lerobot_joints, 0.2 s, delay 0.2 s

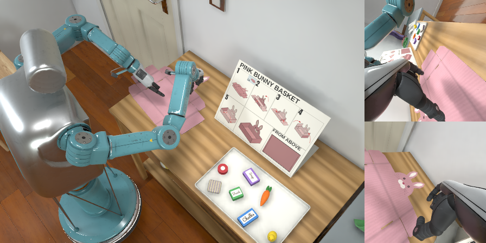R joints 75 18 -46 76 44 -84 16, 652 -117 93, -11 -5 -99, 92 38 -12, 29, tips 16 16 107, 16 77 108, 6 44 75. L joints 95 32 -90 114 59 -50 0, 507 3 93, 38 3 -92, -12 99 -2, 72, tips 15 12 123, 16 -106 124, 6 -44 74. Torso joints 208. Base. Camera 109 -930 1268, 27 49 -83, 80 -59 -8
{"right_j1.pos": 74.9, "right_j2.pos": 17.6, "right_j3.pos": -45.8, "right_j4.pos": 75.6, "right_j5.pos": 44.3, "right_j6.pos": -84.3, "right_j7.pos": 15.6, "right_grip.pos": 30, "right_thumb_x.pos": 15.7, "right_thumb_y.pos": 16.4, "right_thumb_z.pos": 107.0, "right_index_x.pos": 16.1, "right_index_y.pos": 76.8, "right_index_z.pos": 107.7, "right_middle_x.pos": 6.2, "right_middle_y.pos": 43.7, "right_middle_z.pos": 74.5, "left_j1.pos": 94.8, "left_j2.pos": 31.7, "left_j3.pos": -90.4, "left_j4.pos": 113.6, "left_j5.pos": 59.4, "left_j6.pos": -50.2, "left_j7.pos": 0.2, "left_grip.pos": 75, "left_thumb_x.pos": 15.3, "left_thumb_y.pos": 12.3, "left_thumb_z.pos": 123.0, "left_index_x.pos": 15.6, "left_index_y.pos": -105.6, "left_index_z.pos": 123.8, "left_middle_x.pos": 6.0, "left_middle_y.pos": -43.7, "left_middle_z.pos": 74.3, "t1.pos": 208.3, "forward.pos": 0.0, "left.pos": 0.0, "turn_left.pos": 0.0}

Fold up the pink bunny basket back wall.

{"right_j1.pos": 76.5, "right_j2.pos": 14.2, "right_j3.pos": -46.6, "right_j4.pos": 69.1, "right_j5.pos": 44.1, "right_j6.pos": -81.3, "right_j7.pos": 12.4, "right_grip.pos": 30, "right_thumb_x.pos": 15.6, "right_thumb_y.pos": 16.1, "right_thumb_z.pos": 106.9, "right_index_x.pos": 16.1, "right_index_y.pos": 77.4, "right_index_z.pos": 107.7, "right_middle_x.pos": 6.0, "right_middle_y.pos": 43.6, "right_middle_z.pos": 74.1, "left_j1.pos": 95.1, "left_j2.pos": 31.3, "left_j3.pos": -91.9, "left_j4.pos": 112.2, "left_j5.pos": 63.6, "left_j6.pos": -47.2, "left_j7.pos": -9.4, "left_grip.pos": 75, "left_thumb_x.pos": 15.2, "left_thumb_y.pos": 12.0, "left_thumb_z.pos": 123.1, "left_index_x.pos": 15.5, "left_index_y.pos": -105.7, "left_index_z.pos": 123.9, "left_middle_x.pos": 6.0, "left_middle_y.pos": -43.7, "left_middle_z.pos": 74.2, "t1.pos": 208.3, "forward.pos": 0.0, "left.pos": 0.1, "turn_left.pos": 0.0}
